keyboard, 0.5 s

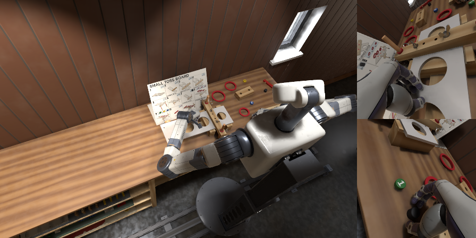R 647 1344 875, 0 100 0, -90 0 44, 34, tips 15 22 124, 24 71 125, 6 71 125, -10 40 66, -22 39 59. L 183 1284 825, 6 99 9, -59 11 -80, 14, tips 14 -32 124, 21 -61 126, 4 -61 125, -13 -62 122, -27 -64 109. Base. Camera 1362, 5 84 55, 100 -6 0

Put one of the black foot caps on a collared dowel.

R> f1 x11 thumb 0 6 0 index 0 -4 0 middle 0 -6 0 L> x3
